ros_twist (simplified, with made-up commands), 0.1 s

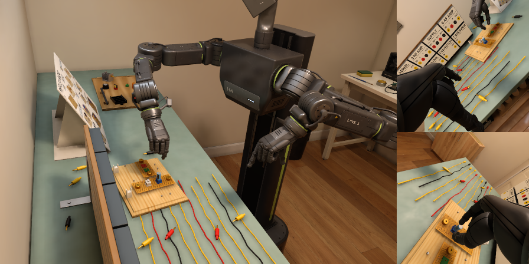R 539 76 104, -1 0 -100, 16 99 0, 8, tips 13 25 104, 13 54 105, 6 36 62, -8 34 56, -18 33 50. L 381 363 180, 0 -1 -100, -91 42 0, 60, tips 13 11 103, 13 -88 104, 5 -36 62, -9 -33 56, -18 -33 51. Base. Camera 1026 816 679, -57 -67 -48, -78 62 8

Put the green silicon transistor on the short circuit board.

right_twist: {linear: {x: -0.008, y: -0.012, z: 0.005}, angular: {x: 0.02, y: -0.02, z: 0.00}}
right_gripper: {position: 0.008}
right_thumb: {thumb_x: 0.000, thumb_y: 0.000, thumb_z: 0.000}
right_index: {index_x: 0.000, index_y: 0.000, index_z: 0.000}
right_middle: {middle_x: 0.000, middle_y: 0.000, middle_z: 0.000}
right_ring: {ring_x: 0.000, ring_y: 0.000, ring_z: 0.000}
right_little: {little_x: 0.000, little_y: 0.000, little_z: 0.000}
left_twist: {linear: {x: -0.007, y: -0.013, z: 0.007}, angular: {x: 0.00, y: 0.00, z: 0.00}}
left_gripper: {position: 0.060}
left_thumb: {thumb_x: 0.000, thumb_y: 0.000, thumb_z: 0.000}
left_index: {index_x: 0.000, index_y: 0.000, index_z: 0.000}
left_middle: {middle_x: 0.000, middle_y: 0.000, middle_z: 0.000}
left_ring: {ring_x: 0.000, ring_y: 0.000, ring_z: 0.000}
left_little: {little_x: 0.000, little_y: 0.000, little_z: 0.000}
cmd_vel: {linear: {x: -0.138, y: -0.167}, angular: {z: 0.01}}
